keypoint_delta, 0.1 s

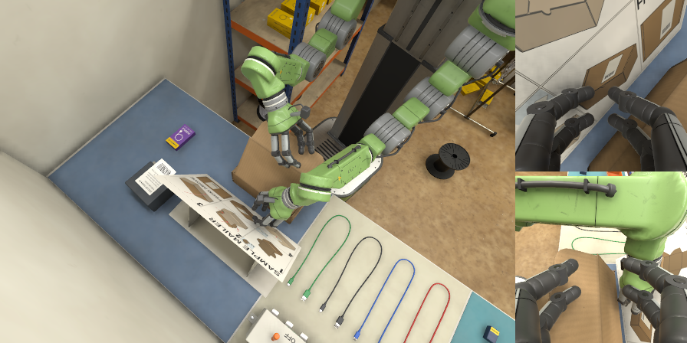R 128 688 352, 43 68 -59, -63 -24 -74, 50, tips 18 -33 146, 18 33 146, -18 34 146, -18 -33 146. L 30 867 244, -51 86 -2, -5 0 100, 14, tips 19 15 147, 18 -16 147, -18 -16 147, -18 17 147. Base. Camera 1763, 2 91 41, 100 -2 0

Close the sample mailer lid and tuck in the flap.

R503507503503501503496499497t501499500i500500500m500500500r500500500 L498507500501500502495500519t500494500i500506500m500506500r500494500
